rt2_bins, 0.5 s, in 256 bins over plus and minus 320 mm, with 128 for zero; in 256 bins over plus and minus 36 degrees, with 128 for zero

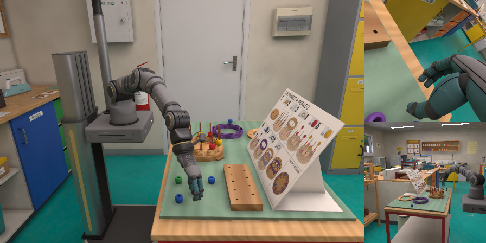R 421 -548 60, 0 0 -100, 34 -94 0, 36, tips 13 15 104, 20 63 106, 6 64 105. Base. Camera 438 -1157 495, -7 94 -33, 100 6 -3

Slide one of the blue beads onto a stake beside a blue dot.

0 113 134 128 126 127 101 140 128 128 128 128 128 128 128 128 128 128 128 128
